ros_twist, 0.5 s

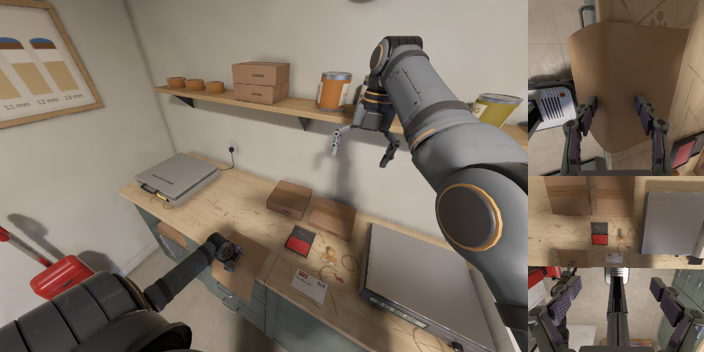R 605 31 516, 0 0 -100, 0 -100 0, 106. L 414 350 5, 31 0 -95, 95 -1 31, 63. Camera 129 45 764, 69 40 -60, 50 -87 0

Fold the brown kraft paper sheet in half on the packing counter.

right_twist: {linear: {x: -0.001, y: 0.000, z: 0.000}, angular: {x: 0.00, y: 0.00, z: 0.00}}
right_gripper: {position: 0.106}
left_twist: {linear: {x: 0.001, y: 0.001, z: -0.017}, angular: {x: -0.02, y: -0.59, z: -0.01}}
left_gripper: {position: 0.062}
